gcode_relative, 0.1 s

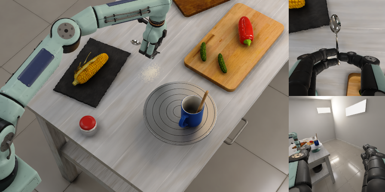R 467 -70 1232, 49 86 -12, 84 -51 -20, 152, tips 0 -92 177, 15 90 178, -15 90 178. L 150 926 922, -8 -6 -99, -10 99 -5, 0, tips 0 14 158, 15 -8 160, -15 -8 159. Camera 917 -7 2462, -36 41 -84, 78 62 -3

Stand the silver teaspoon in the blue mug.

T2 G91 G1 X6.2 Y-3.2 Z11.8 A0.4 B-1.0 C0.4 S0.0
